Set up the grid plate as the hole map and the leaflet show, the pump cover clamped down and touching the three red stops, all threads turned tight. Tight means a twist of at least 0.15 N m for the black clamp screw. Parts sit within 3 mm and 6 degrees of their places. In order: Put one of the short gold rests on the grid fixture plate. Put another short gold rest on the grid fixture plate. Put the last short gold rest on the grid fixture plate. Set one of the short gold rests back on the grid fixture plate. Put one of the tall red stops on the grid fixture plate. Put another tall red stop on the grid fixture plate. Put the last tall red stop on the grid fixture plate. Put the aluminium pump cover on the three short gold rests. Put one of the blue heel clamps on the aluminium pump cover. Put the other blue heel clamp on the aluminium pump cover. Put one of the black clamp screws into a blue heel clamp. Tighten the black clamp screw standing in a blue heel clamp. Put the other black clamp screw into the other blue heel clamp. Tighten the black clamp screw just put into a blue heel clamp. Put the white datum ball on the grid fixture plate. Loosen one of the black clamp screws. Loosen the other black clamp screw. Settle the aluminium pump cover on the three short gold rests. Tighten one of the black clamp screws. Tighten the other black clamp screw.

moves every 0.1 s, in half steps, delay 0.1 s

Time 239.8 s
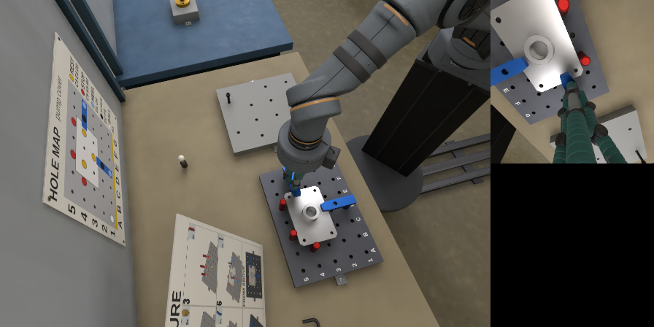C562 R522664326500600500416500446011e565559351

hold
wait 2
R500500500500508500500
R500500500500548500500
R500500500500592500500
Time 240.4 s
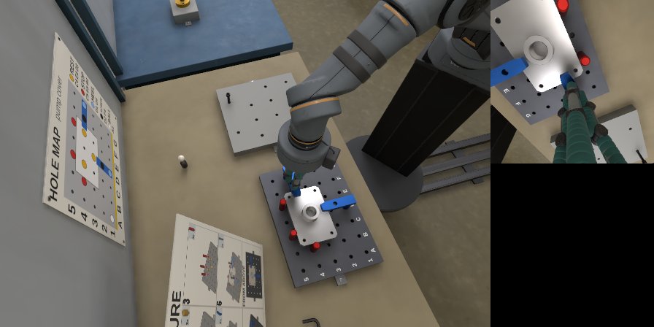C562 R522664326500600500415500447011e565559351

R500500500500612500500
R500500500500616500500
R500500500499616498500
R500500500499616498500
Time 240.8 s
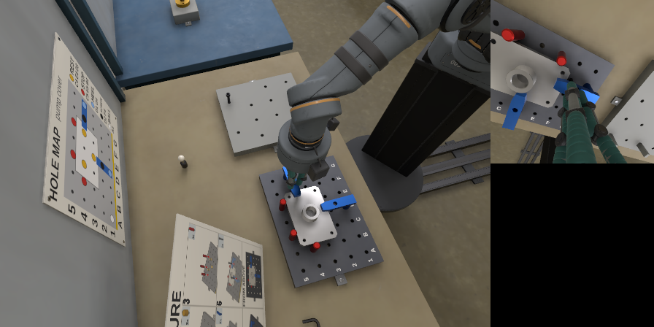C562 R522664326500600500402500521011e567560350

R500500500500618500500
R500500500500618500500
R500500500500616500500
R500500500500616500500e512514493
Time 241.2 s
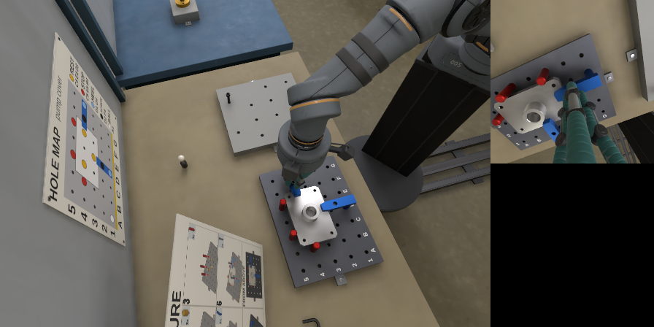C562 R522664326500600500453500588011e568562349

R500500500500616500500
R500500500500616500500
R500500500498618501500
R500500500498618501500
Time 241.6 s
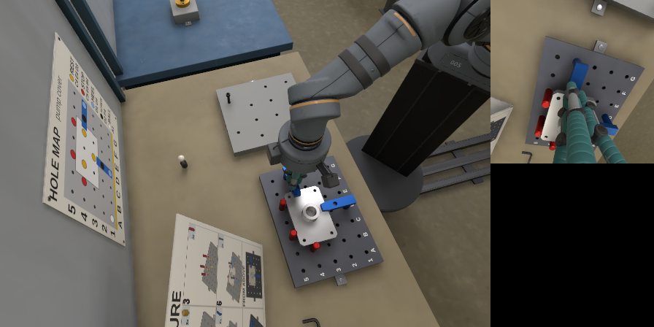C562 R522664326500600500537500593011e570564348

R500500500500618500500
R500500500502618499500
R500500500500618500500
R500500500498618501500
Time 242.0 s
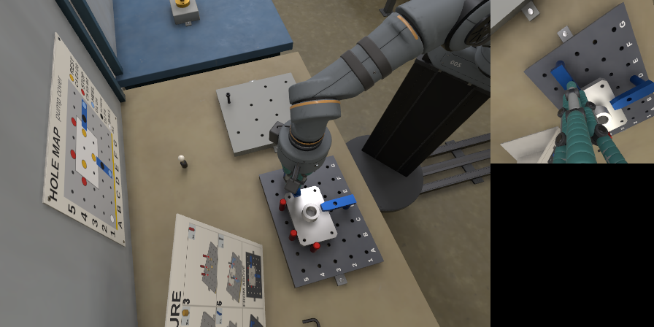C562 R522664326500600500595500532011e571566347

R500500500500620500500
R500500500500620500500
R500502500500620500500
R500502500500612500500e508522497
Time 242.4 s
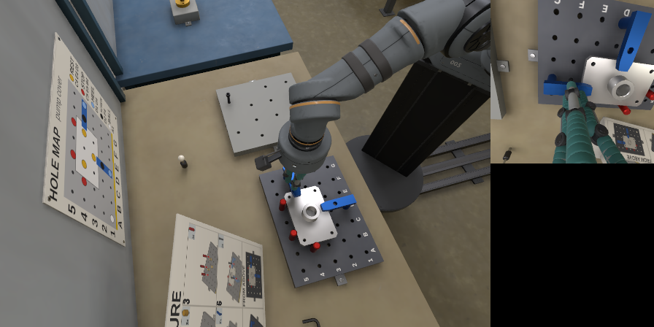C562 R522664326500600500586500448012e573569347

R498500501500570500500
R498500501500526500500
hold
hold
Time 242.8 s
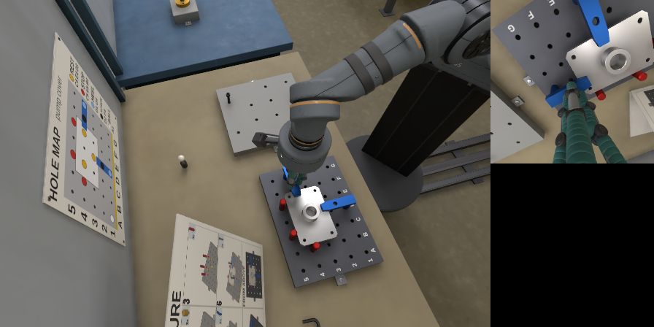C562 R522664326500600500547500412011e574572346

R500500500500500500513
hold
hold
hold
